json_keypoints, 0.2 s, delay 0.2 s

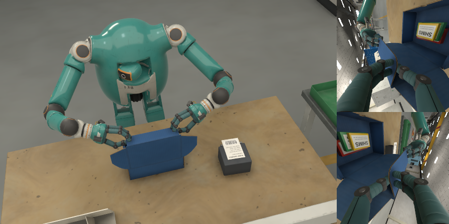R 575 -110 1074, 25 91 -34, -11 37 92, 1, tips 0 -11 145, 12 7 146, -12 8 145. L 573 92 1074, 24 -91 -34, 9 37 -93, 1, tips 0 11 146, 12 -6 146, -12 -8 145. Base. Camera 1603 -124 2180, -71 13 -69, 23 97 -5
{"right": {"points": [545.9, -218.5, 1114.8, 576.4, -113.4, 1064.6, 574.2, -105.7, 1083.8], "thumb": [0.0, -10.5, 145.4], "index": [11.5, 6.7, 146.3], "middle": [-11.5, 8.1, 145.5]}, "left": {"points": [544.7, 201.0, 1115.1, 574.0, 95.6, 1064.8, 572.2, 88.0, 1083.9], "thumb": [0.0, 10.9, 145.9], "index": [11.5, -5.9, 145.7], "middle": [-11.5, -7.7, 145.3]}, "base": [0.0, 0.0, 0.000]}

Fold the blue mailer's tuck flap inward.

{"right": {"points": [541.5, -236.8, 1124.0, 558.5, -125.4, 1078.1, 571.3, -119.1, 1115.5], "thumb": [0.0, -21.8, 145.3], "index": [11.5, 22.6, 146.4], "middle": [-11.5, 21.5, 145.7]}, "left": {"points": [540.6, 221.9, 1124.5, 557.1, 109.6, 1080.7, 570.0, 104.1, 1117.6], "thumb": [0.0, 22.3, 145.7], "index": [11.5, -20.4, 146.7], "middle": [-11.5, -21.7, 146.3]}, "base": [0.1, 0.3, 0.000]}
